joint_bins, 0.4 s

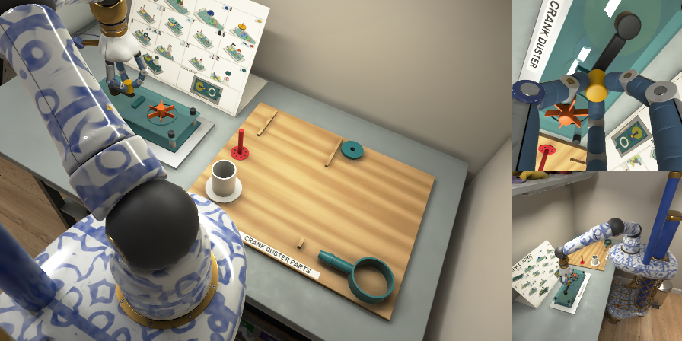R joints -74 61 -47 75 45 63 20, 442 418 118, 0 -1 -100, 100 3 0, 18, tips 0 -17 146, 14 8 146, -15 8 146. Torso joints 594. Base. Camera -104 -200 785, 56 24 -79, 48 -87 7

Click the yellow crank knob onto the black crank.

129 130 130 129 129 125 127 62 128 153 108 99 111 96 157 111 96 128 128 128 128
